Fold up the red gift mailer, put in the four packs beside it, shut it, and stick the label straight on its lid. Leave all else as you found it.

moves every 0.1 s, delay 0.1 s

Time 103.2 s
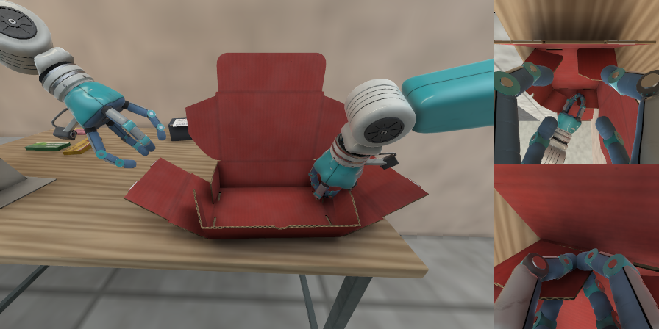C528 R542563333499591541430529435001t500493622i507500622m500508623r493500622e606492284 L446535328567575500446547570061t500537623i537500623m500463623r463500623e370489267 E498528

L472536500
L479541499500500499500
L489528499
hold
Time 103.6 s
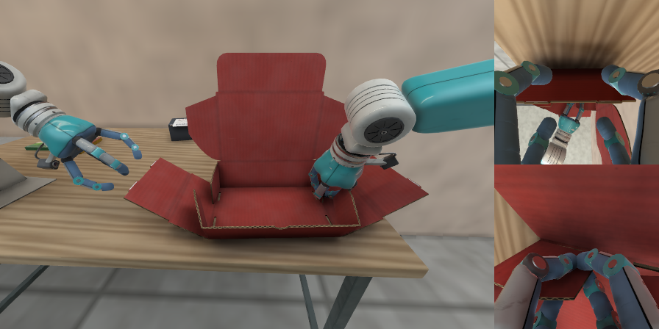C528 R542563332499591541430529435001t500493622i507500622m500508623r493500622e606492284 L435551328571570500450551570062t500538623i537500623m500462623r463500623e369497263 E498528

Rt500513492m500477483r519499488
hold
L501501499
L504514500
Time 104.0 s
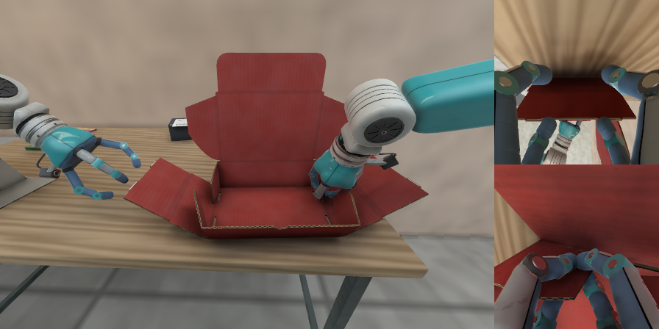C528 R542563333499591541430529435001t500493622i508500622m500507623r493500622e606492284 L435551328571571501449550570062t500538623i537500623m500462623r463500623e369497263 E498528

L510525500
L520516500500500499500
L529501501
L532490501
